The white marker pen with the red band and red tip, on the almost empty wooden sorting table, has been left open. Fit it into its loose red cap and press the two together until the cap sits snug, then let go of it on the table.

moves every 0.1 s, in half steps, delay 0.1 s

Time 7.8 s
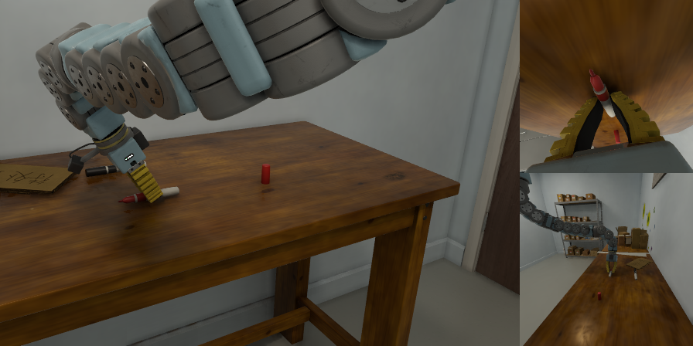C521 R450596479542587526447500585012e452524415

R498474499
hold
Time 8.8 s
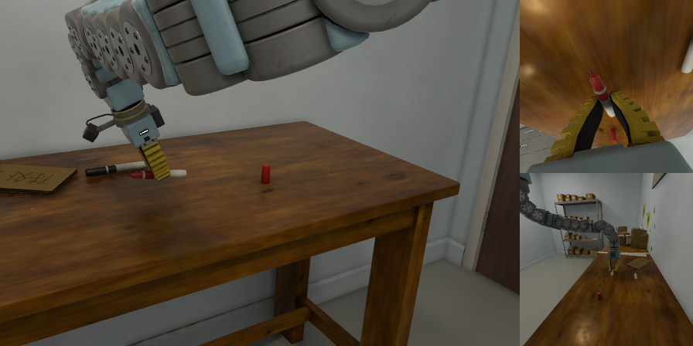C521 R453589488529593520452496588012e456515423

R528486572492512537500
R528486570492512537500
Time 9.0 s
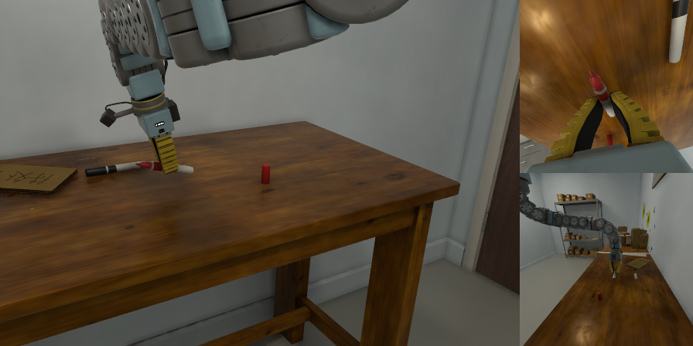C521 R457587498514598516458492591012e464507436

R529486568492512537500
R527486561492512537500
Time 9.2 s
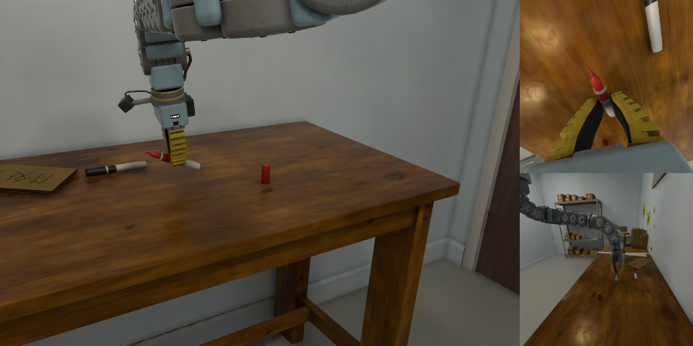C521 R459586504505599513463490592012e468505441

R531488554492512537500
R530486548491510539500
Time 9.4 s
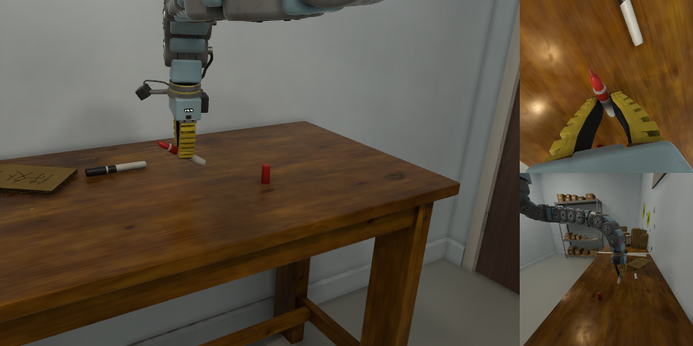C521 R463584512489599510470488595012e480499453

R533488540491510539500
R535490532492512537500
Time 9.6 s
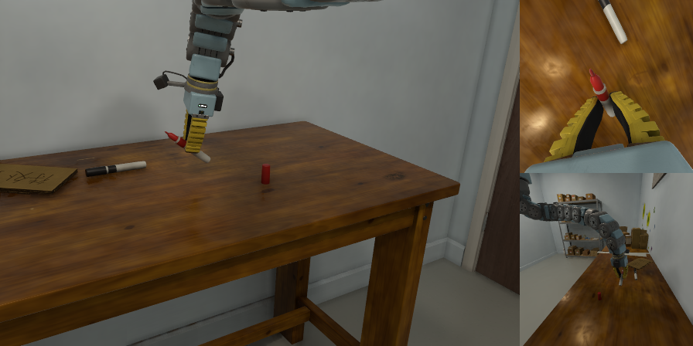C521 R466583516476597507475487596012e489496460

R532490526492512537500
R534492520491512539500
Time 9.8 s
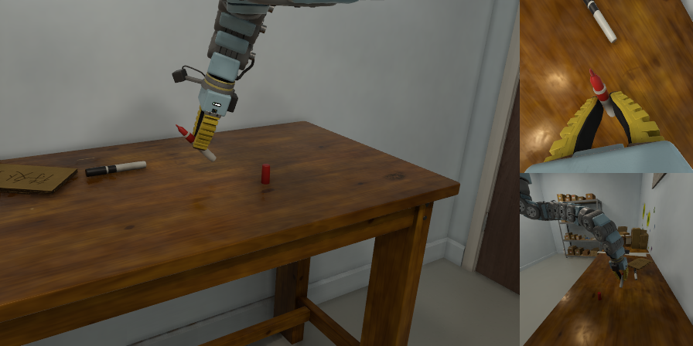C521 R470582519464593506482487597012e499496465

R539494511491512539500
R537496502492512537500
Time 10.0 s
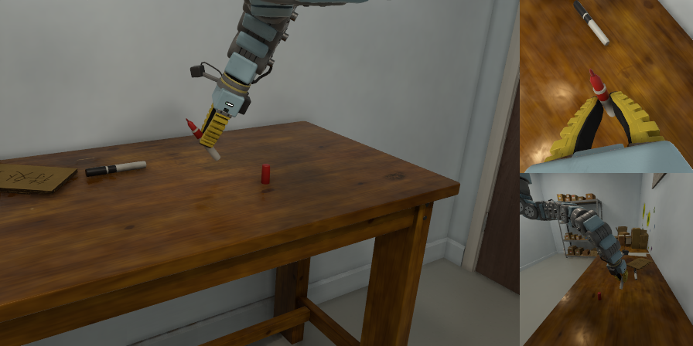C521 R474581521451587505488488599012e508497467

R536494497492512537500
R538494492492512537500
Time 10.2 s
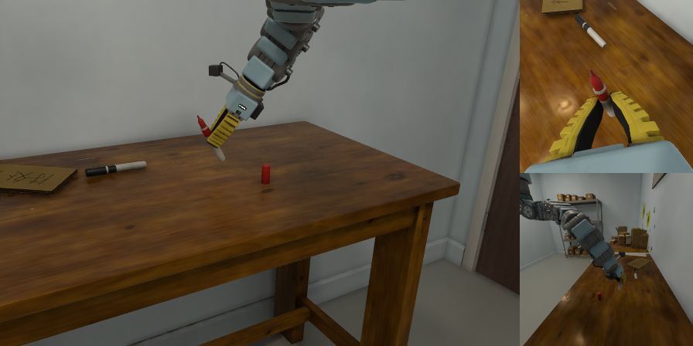C521 R477581521443582505493489599012e513498468

R541496486492510537500
R540498484489510539500
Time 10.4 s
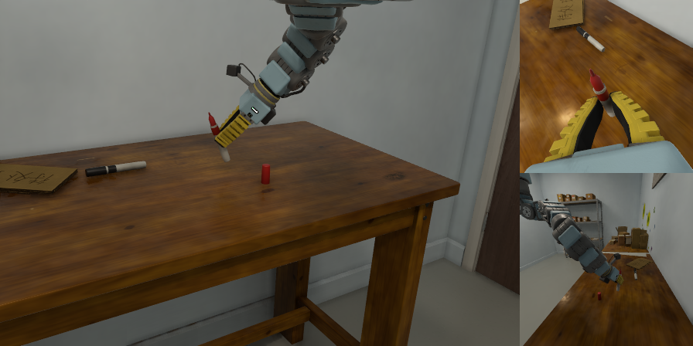C521 R481580520433574506499491600012e521500468

R539498486489510539500
R537502485492510537500
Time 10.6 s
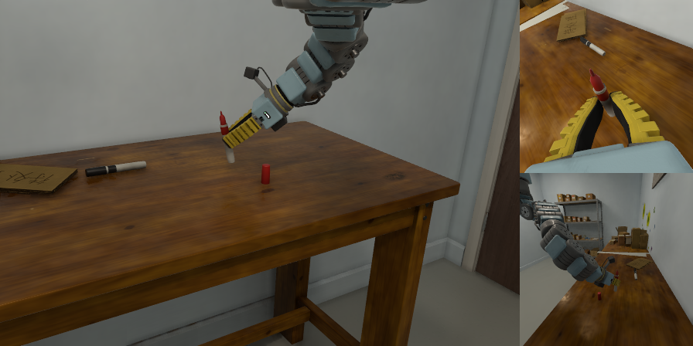C521 R487580518421561507505496600012e533506468

R535510487493510533500
R524524490494506521500
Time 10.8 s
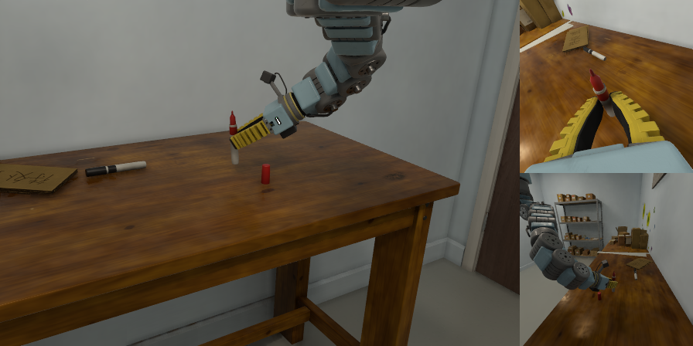C521 R490580517416554508508498600012e537509467

R509534496
R501528498
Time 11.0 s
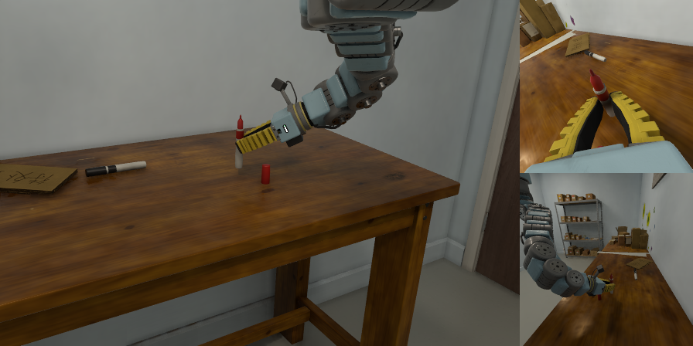C521 R492583516413549508510501600012e542515466

R500510500502502501500
hold
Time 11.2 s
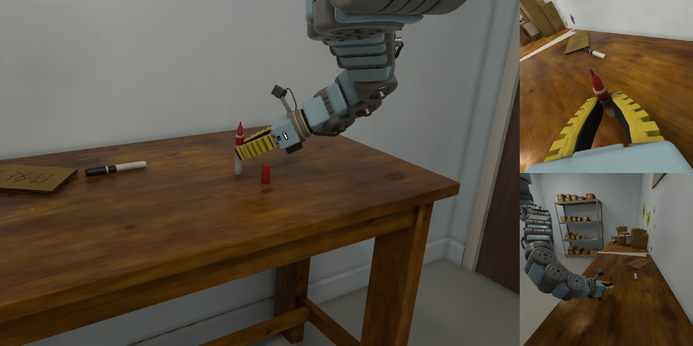C521 R492586516413548508510501599012e543520466

hold
R501504498
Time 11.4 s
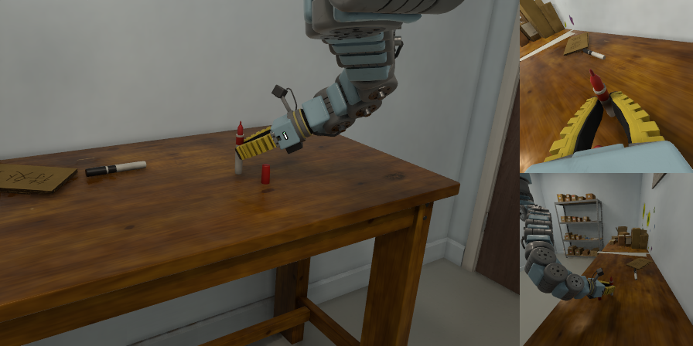C521 R492586516413548509511501599012e543519466

R500508500
R500508500
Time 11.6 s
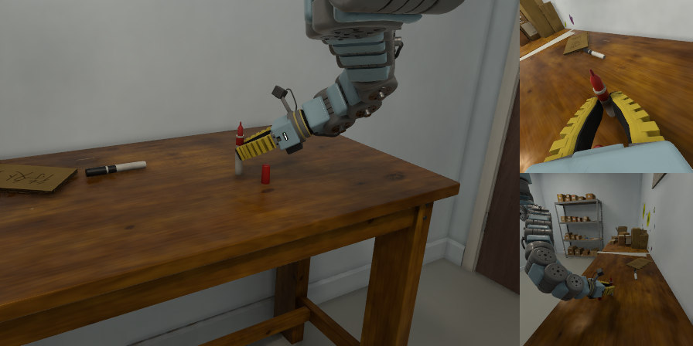C521 R492586516413548509510501599012e543520465

R500508500
hold
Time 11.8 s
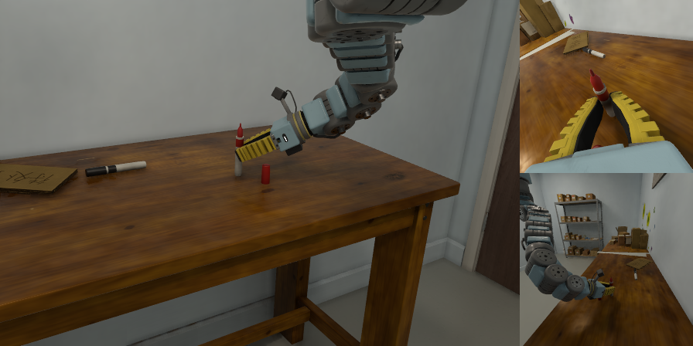C521 R492587516413548509510500599012e543521465

R500502500498500499535
hold
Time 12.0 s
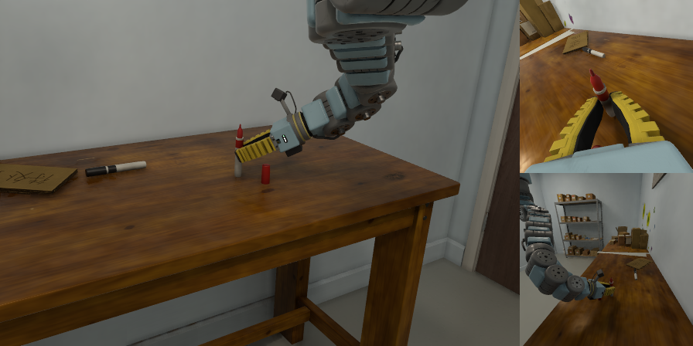C521 R492587516413548509510501599016e543521465

hold
hold
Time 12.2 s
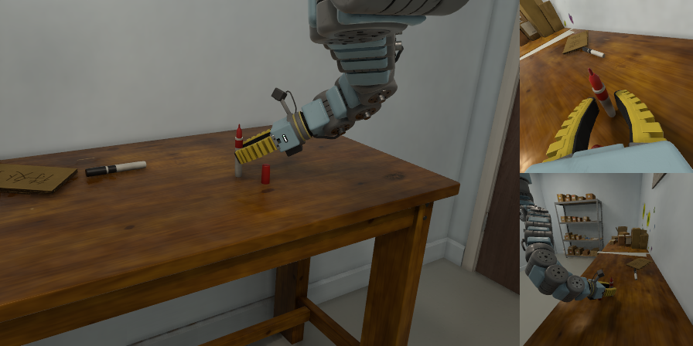C521 R492587517413548509510501599039e543521465

hold
hold
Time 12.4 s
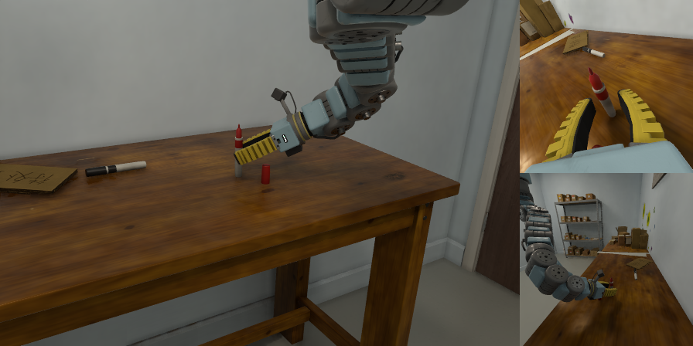C521 R492587516413548508510501599042e543521465

R517492498
R535486495
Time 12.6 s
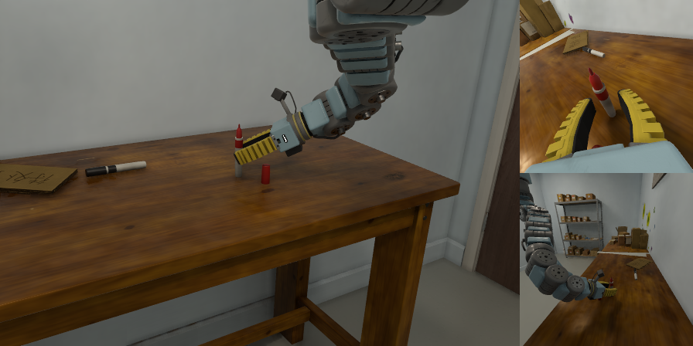C521 R493587516413549508510501599042e544521465

R551484489
R555488480502500501500e528492481
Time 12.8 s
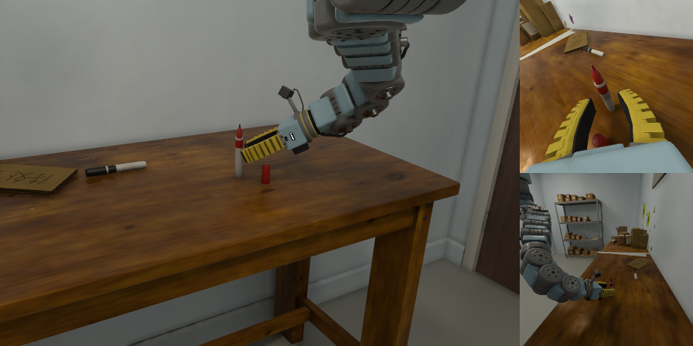C521 R497585516413549509511501599042e545520465

R560492471502500499500
R559498467501498498500
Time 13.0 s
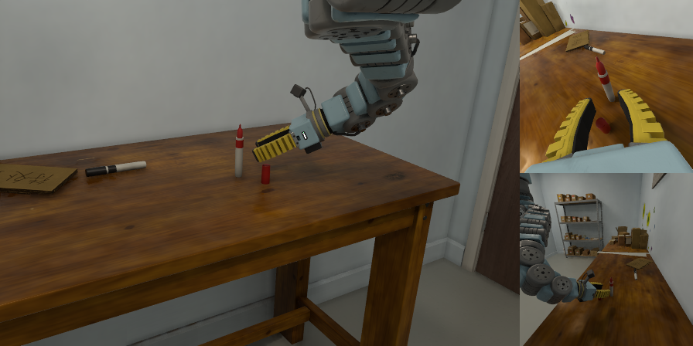C521 R505584512413549510511500599042e550517462

R549498474
R534500480
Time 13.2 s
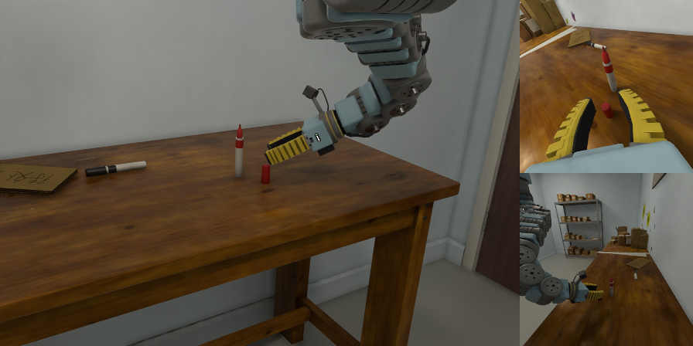C521 R511584509414550510511500599042e553517460

R515500490498498499500
hold
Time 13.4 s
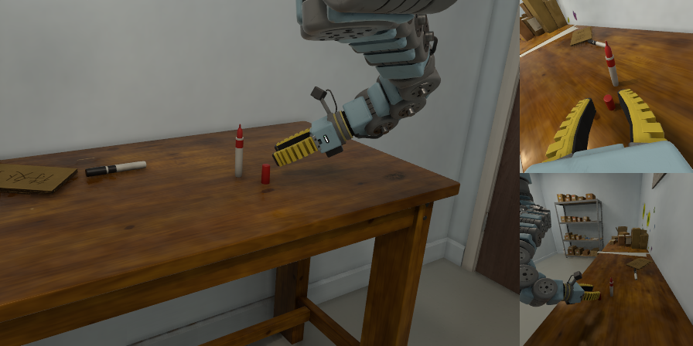C521 R513584508414550509511500599042e554517459

R502498501
hold
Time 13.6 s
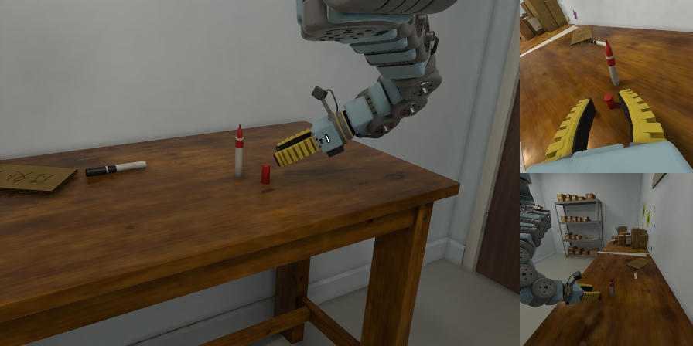C521 R513584508414550509510500599042e554517459

hold
hold
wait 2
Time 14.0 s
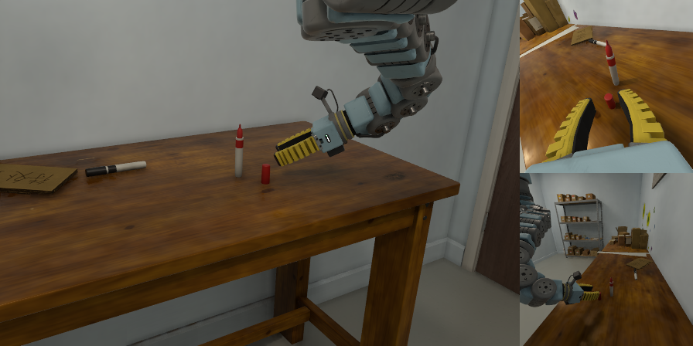C521 R513584508414550509510500599042e554517459

hold
R489518501
R479536502502500501500
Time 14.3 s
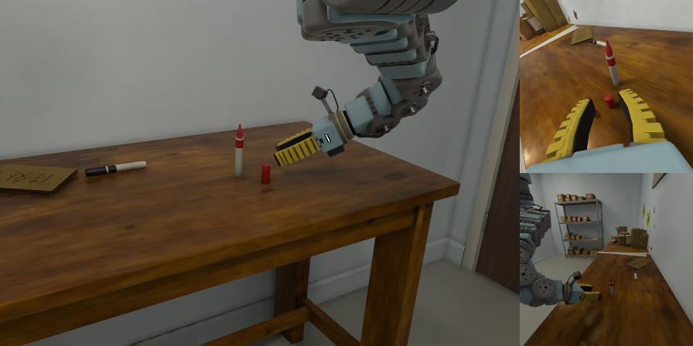C521 R513584508414550509510500599042e554517459

R475542501
R479540502
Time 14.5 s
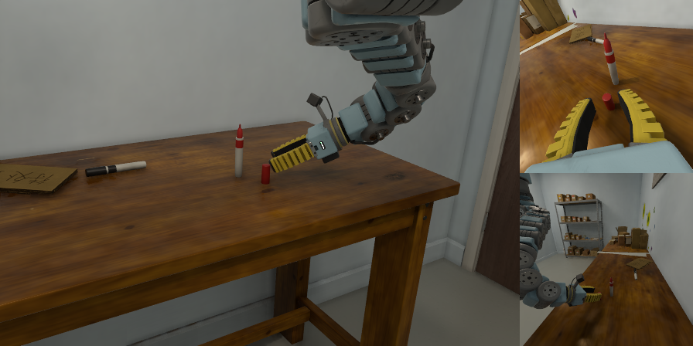C521 R510589508414550509510500599042e553520460

R481532503
R482522503
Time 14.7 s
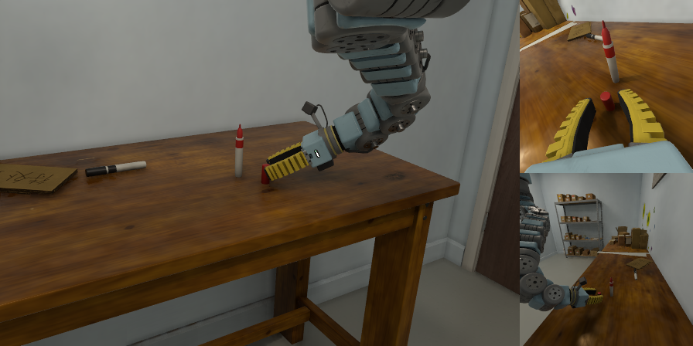C521 R508593508413549508510500600042e553524460

R491512504
hold
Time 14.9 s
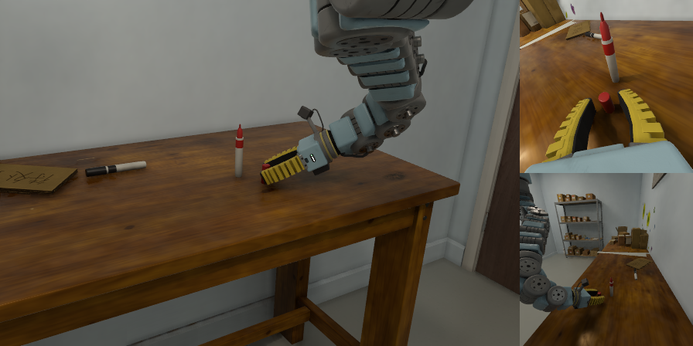C521 R506595509414549509510500599042e552527460

hold
hold
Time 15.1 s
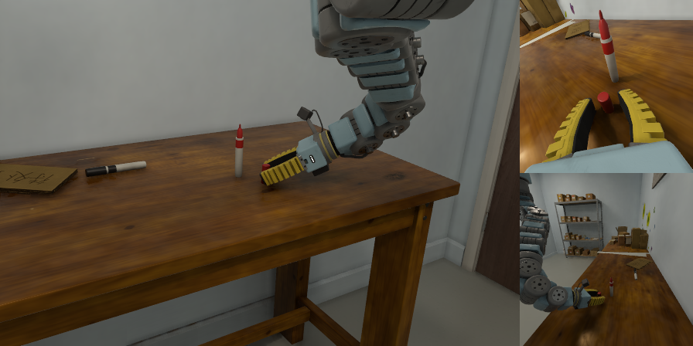C521 R506595509414550509510500599042e552527460

R498500499500500500460
R498500499500500500460
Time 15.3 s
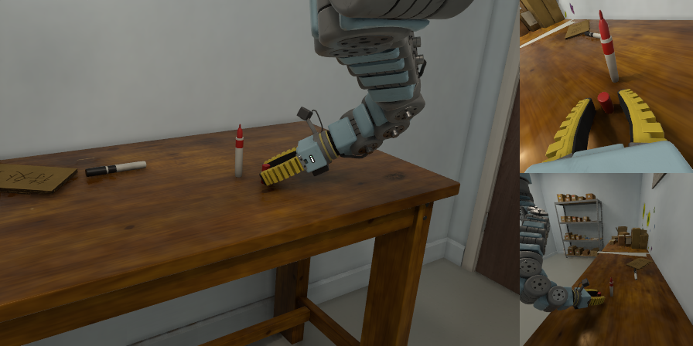C521 R506595509414550509510500599042e552526460

R500500500500500500460
hold
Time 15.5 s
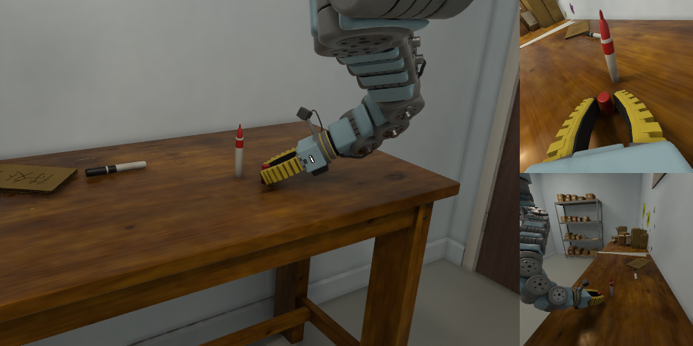C521 R506595509414550509510500599017e551526460

hold
hold
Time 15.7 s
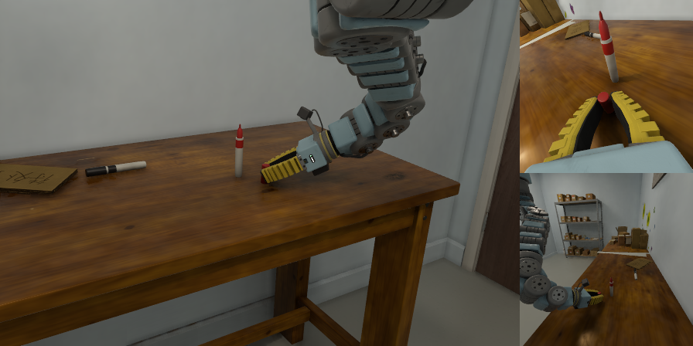C521 R506595509414550509511500599014e551526460

R501498498
R500480500e494482498
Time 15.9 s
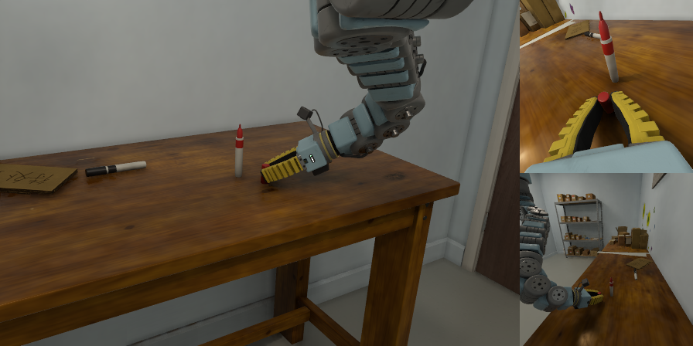C521 R506595509414550509511500599014e552526460

R499458504e490464499
R499440518
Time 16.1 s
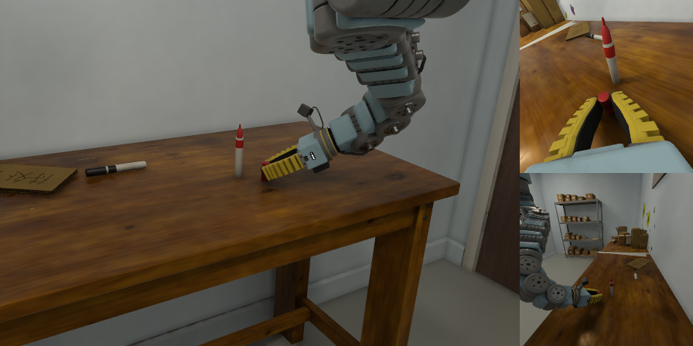C521 R506591509414550510511500599014e550522460

R501436527
R503448528
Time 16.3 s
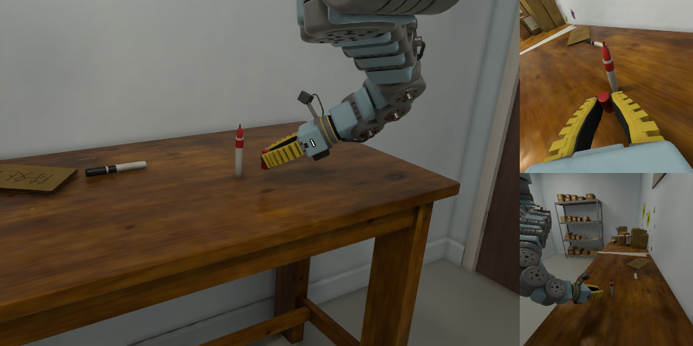C521 R506584512414550510511500599014e550517462

R500462523
R499478512
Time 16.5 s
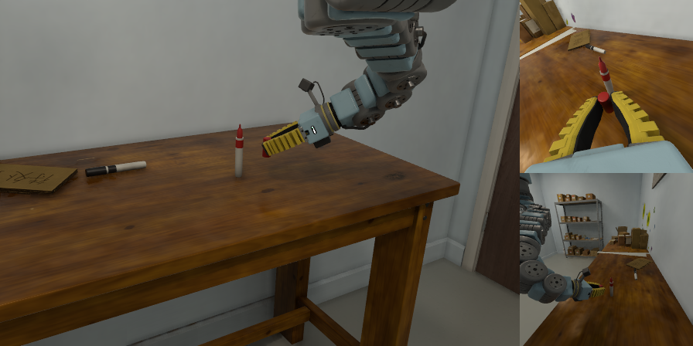C521 R506579514414550509510500599014e550514463

R501492504500500500500
hold
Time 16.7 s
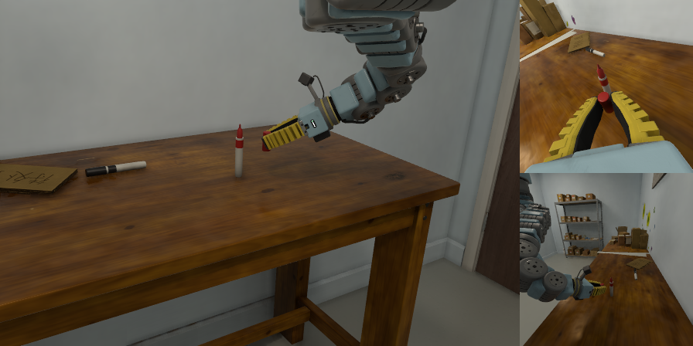C521 R506578515414550509510500599014e551513463

hold
R487474501
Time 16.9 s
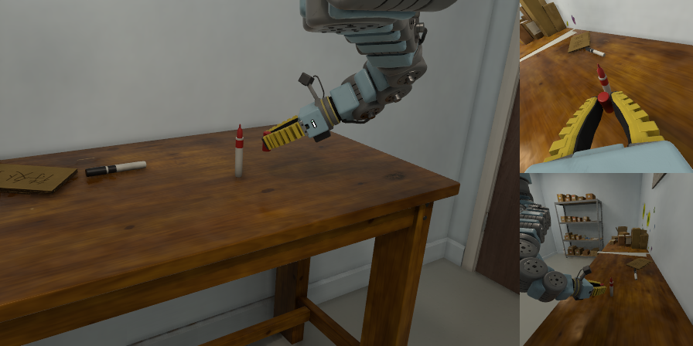C521 R506578515414550509510500599014e551513463

R475446501
R459426505498498499500
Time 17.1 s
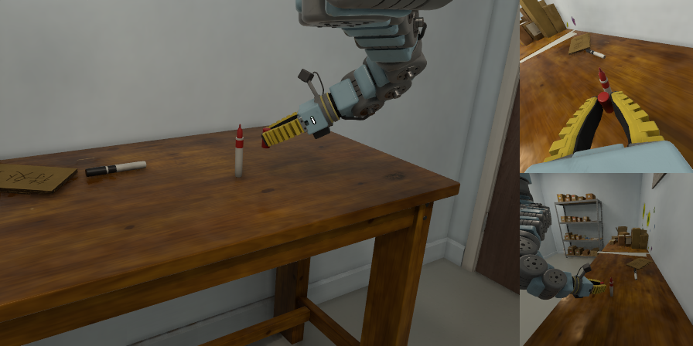C521 R504573515414550510511499599014e548507463

R455424504496498499500e461434500
R451446505e459456497
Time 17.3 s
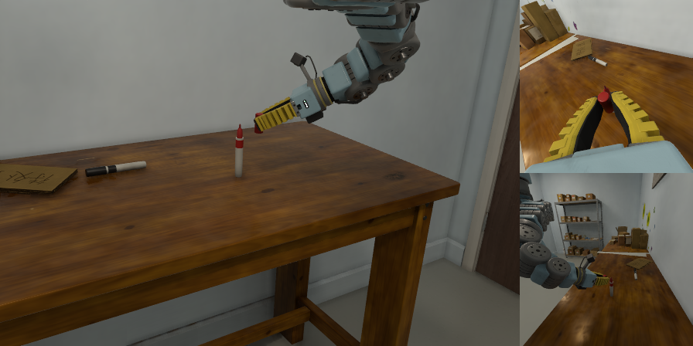C521 R500566515414550509511500599014e546503464

R447476504
R464506503
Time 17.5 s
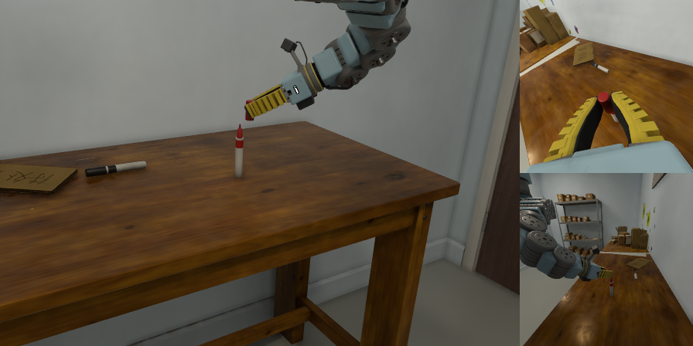C521 R495561516414551509510501599014e542498463

R485522502
R498530501
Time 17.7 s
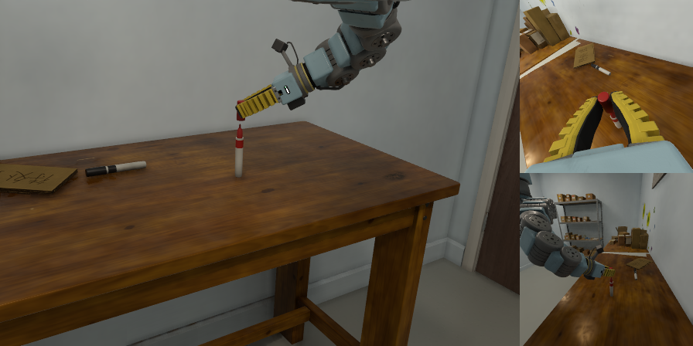C521 R491563516414550508510501600014e539498464

R500530500
R500528500
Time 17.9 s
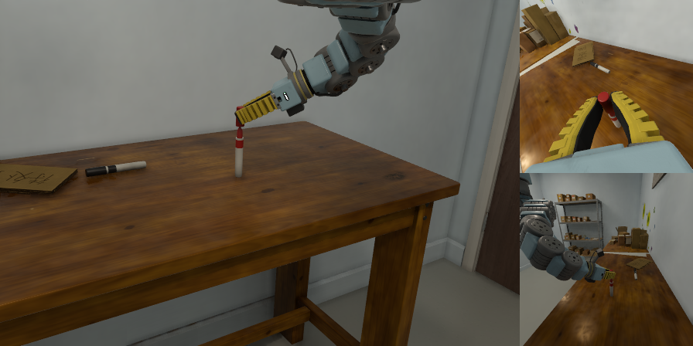C521 R491567516414550508510501599014e539502465

R500524500
R500520500
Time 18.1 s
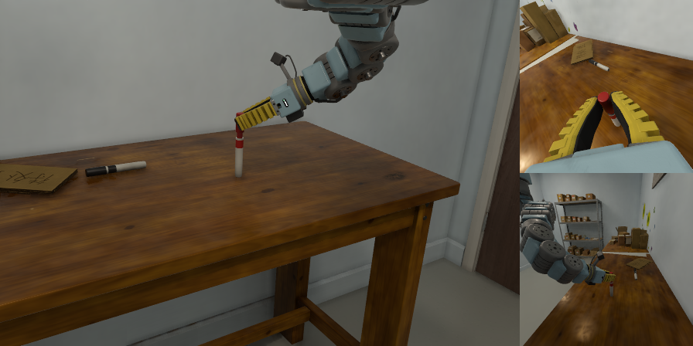C521 R491570516414550508510501599014e539503465

R500516500
R500514500
